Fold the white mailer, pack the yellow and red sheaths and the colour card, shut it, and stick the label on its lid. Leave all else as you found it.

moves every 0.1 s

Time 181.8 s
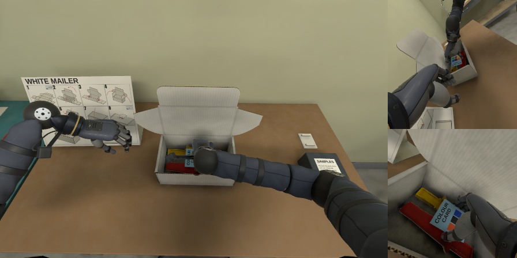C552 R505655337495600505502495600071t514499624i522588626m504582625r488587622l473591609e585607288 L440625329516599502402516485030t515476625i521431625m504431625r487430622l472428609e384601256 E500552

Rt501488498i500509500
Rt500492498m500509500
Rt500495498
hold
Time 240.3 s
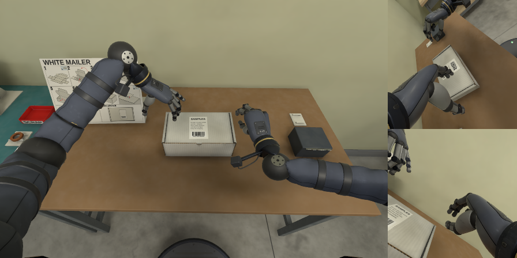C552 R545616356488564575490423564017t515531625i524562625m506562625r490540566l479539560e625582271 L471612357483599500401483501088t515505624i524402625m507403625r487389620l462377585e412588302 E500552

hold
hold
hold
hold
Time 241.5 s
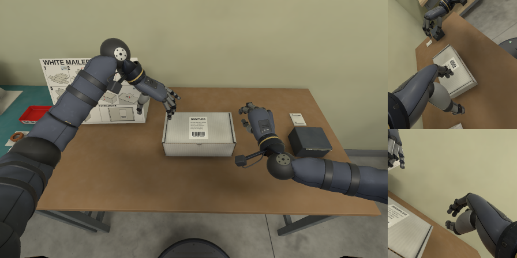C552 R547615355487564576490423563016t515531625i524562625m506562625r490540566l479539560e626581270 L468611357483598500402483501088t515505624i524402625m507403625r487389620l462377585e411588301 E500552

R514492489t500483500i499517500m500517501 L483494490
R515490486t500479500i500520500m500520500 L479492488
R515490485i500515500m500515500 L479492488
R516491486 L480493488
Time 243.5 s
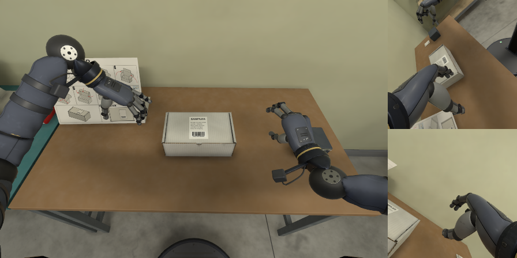C552 R564605340488564576490423563060t515509625i524585626m506585626r490540566l479539560e637564250 L446604345483598500402483501087t515505624i524402625m507403625r487389620l462377585e393586289 E500552

hold
hold
hold
hold
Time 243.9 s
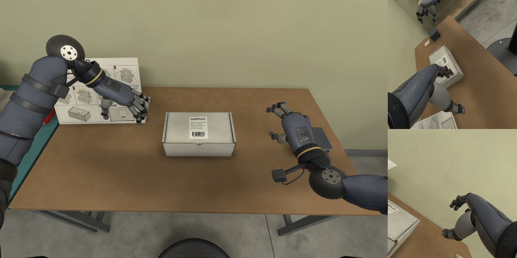C552 R564605340488564576490423563060t515509625i524585626m506585626r490540566l479539560e637564250 L446604345483598500402483501087t515505624i524402625m507403625r487389620l462377585e393586289 E500552

hold
hold
hold
hold
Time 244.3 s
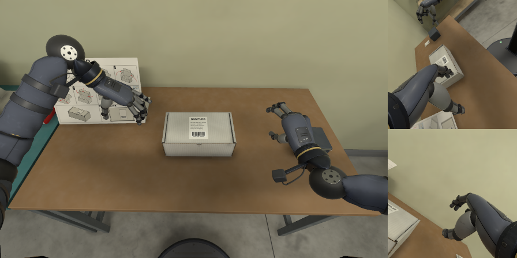C552 R564605340488564576490423563060t515509625i524585626m506585626r490540566l479539560e637564250 L446604345483598500402483501087t515505624i524402625m507403625r487389620l462377585e393586289 E500552

done
